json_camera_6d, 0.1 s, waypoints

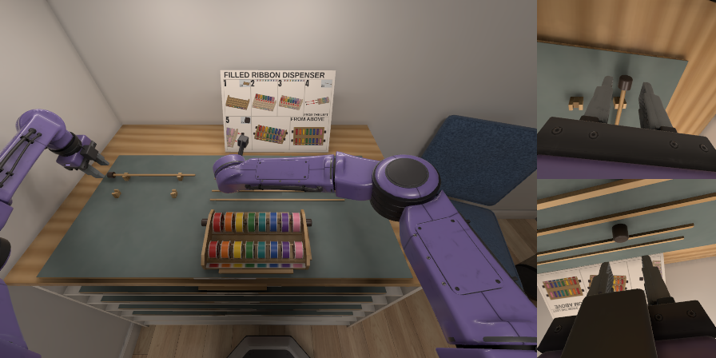R -83 -22 707, 0 -5 100, -100 0 0, 42. L -558 -34 719, 0 45 89, 0 -89 45, 38. Base. Camera 592, 0 -66 -75
{"right": {"position": [-0.083, -0.022, 0.707], "rotation": [-0.003, 0.999, 0.054, -1.000, -0.003, 0.003], "gripper": 0.042}, "left": {"position": [-0.558, -0.034, 0.719], "rotation": [-1.000, 0.002, 0.003, 0.000, -0.894, 0.448], "gripper": 0.038}, "base": [0.000, 0.000, 0.000]}

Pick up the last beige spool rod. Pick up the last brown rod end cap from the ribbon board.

{"right": {"position": [-0.082, -0.020, 0.710], "rotation": [-0.005, 0.998, 0.055, -1.000, -0.005, 0.001], "gripper": 0.042}, "left": {"position": [-0.557, -0.034, 0.719], "rotation": [-1.000, 0.004, 0.013, 0.002, -0.895, 0.446], "gripper": 0.038}, "base": [0.000, 0.000, 0.000]}
